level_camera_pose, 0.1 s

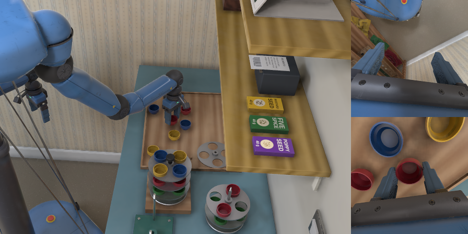R 39 1199 1379, 0 100 -1, -65 -1 -76, 50. L -551 1179 1357, 1 100 0, -70 0 72, 94. Base. Camera 2085, 3 65 76, 100 -5 0
R510800595500600499435499424050 L362795589501600500430500572094 B500500500

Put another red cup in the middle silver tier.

R512793592500600499436499423042
